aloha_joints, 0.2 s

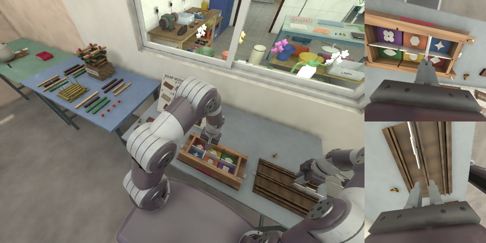R joints 24 36 28 80 1 36 -114, 459 -367 133, -1 2 -100, -100 3 1, 22. L joints -16 21 37 95 0 27 15, 412 90 143, 0 0 -100, 0 100 0, 3. Torso joints 824. Base. Camera 10 35 836, 55 30 -78, 47 -88 0
[-0.272, 0.366, 0.648, 1.656, 0.005, 0.472, 0.263, 0.03, 0.426, 0.629, 0.487, 1.402, 0.023, 0.636, -1.982, 0.23, 0.824, 0.000, 0.000, 0.000]

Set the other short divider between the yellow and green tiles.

[-0.273, 0.367, 0.647, 1.655, 0.004, 0.474, 0.265, 0.00, 0.525, 0.750, 0.435, 1.269, 0.005, 0.687, -2.066, 0.23, 0.824, 0.000, 0.000, 0.000]
